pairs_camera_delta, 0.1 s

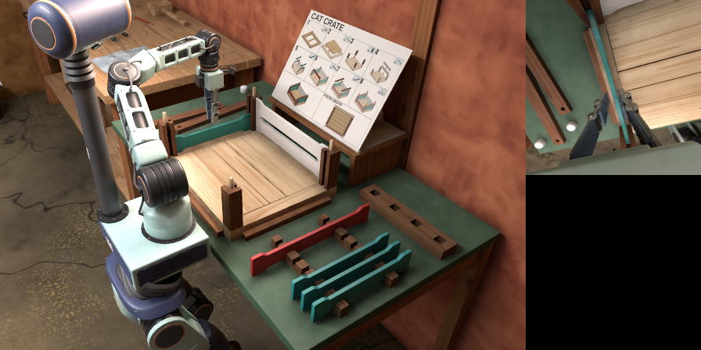R -187 -221 1755, -1 81 58, 55 49 -68, 23. Base. Camera 1001, 0 -81 -58

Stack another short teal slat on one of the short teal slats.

position x=+0 y=+0 z=+0 rotation rx=-0.1 ry=+0.0 rz=+0.1 | base forward=-2 left=-2 turn_left=+0.0
